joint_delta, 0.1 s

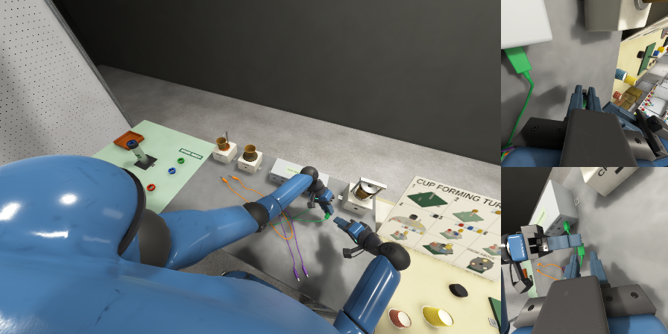R joints 18 -6 115 39 -82 5, 498 -207 108, 56 47 -68, -13 -76 -63, 23. L joints -25 36 53 41 -80 3, 555 -166 74, -14 -65 -75, -25 -70 66, 12. Torso joints 745. Base. Camera 99 32 815, 57 26 -78, 41 -91 0

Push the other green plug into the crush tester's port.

L504499480573533521488 B500500500
